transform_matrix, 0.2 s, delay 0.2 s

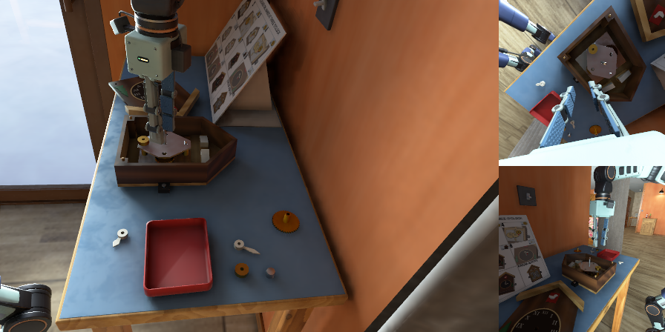R 487 163 149, 0 -1 -100, 57 82 -1, 34. Camera 426 -377 540, 32 68 -66, 94 -32 13
matrix: -0.822 0.570 -0.001 0.487 0.570 0.822 -0.010 0.163 -0.005 -0.009 -1.000 0.149; gripper: 0.034

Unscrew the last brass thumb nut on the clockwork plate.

matrix: -0.421 0.907 -0.004 0.458 0.907 0.421 -0.003 0.239 -0.001 -0.005 -1.000 0.140
